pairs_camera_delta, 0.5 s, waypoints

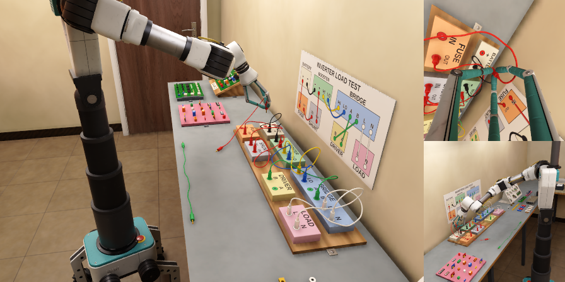R 247 -163 1471, 55 70 46, 82 -55 -14, 8, tips 0 -11 198, 9 4 198, -10 5 198. Base. Camera 703, -2 -88 -47

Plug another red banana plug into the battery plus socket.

position x=+4 y=+49 z=+34 rotation rx=+1.1 ry=+1.5 rz=-0.7 grip=-8 thumb thumb_x=+0 thumb_y=+7 thumb_z=-2 index index_x=-13 index_y=-6 index_z=-5 middle middle_x=+13 middle_y=-7 middle_z=-5 | base forward=+0 left=+0 turn_left=+0.0
